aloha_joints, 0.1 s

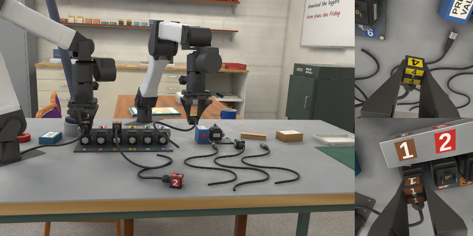R joints 62 -13 128 64 90 111, 129 -82 68, 0 1 -100, 76 65 0, 27. L joints 32 37 59 80 90 -17, 410 99 105, 6 -3 -100, 76 66 2, 27. Camera 904 -769 331, -52 82 -22, 84 54 4
[0.556, 0.644, 1.024, 1.403, 1.574, -0.301, 0.36, 1.078, -0.228, 2.238, 1.124, 1.564, 1.939, 0.36]

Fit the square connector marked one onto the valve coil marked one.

[0.556, 0.644, 1.024, 1.403, 1.574, -0.301, 0.23, 1.078, -0.228, 2.238, 1.125, 1.568, 1.939, 0.55]
